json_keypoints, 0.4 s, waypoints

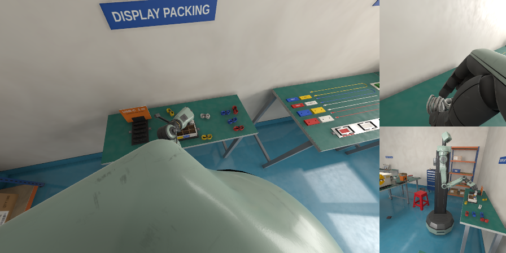R 306 480 944, 24 51 -83, 95 4 30, 15, tips 19 33 149, 20 81 150, 8 54 76, -14 52 67. Base. Head 56 59. Camera 68 57 1597, 29 43 -85, 83 -56 0
{"arm": {"points": [277.1, 419.5, 1043.3, 289.2, 479.6, 938.7, 322.7, 481.0, 949.3], "thumb": [19.5, 33.0, 149.0], "index": [20.1, 80.8, 150.0], "middle": [8.1, 53.7, 75.7], "ring": [-13.6, 51.8, 67.2]}, "base": [0.0, 0.0, 0.000], "head": [0.972, 1.024]}

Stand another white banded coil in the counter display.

{"arm": {"points": [276.8, 330.9, 1003.4, 301.6, 423.6, 930.7, 320.8, 418.6, 933.6], "thumb": [20.4, 42.5, 147.0], "index": [21.2, 72.1, 148.1], "middle": [8.1, 53.6, 75.9]}, "base": [-0.1, 0.0, 0.000], "head": [0.971, 1.024]}
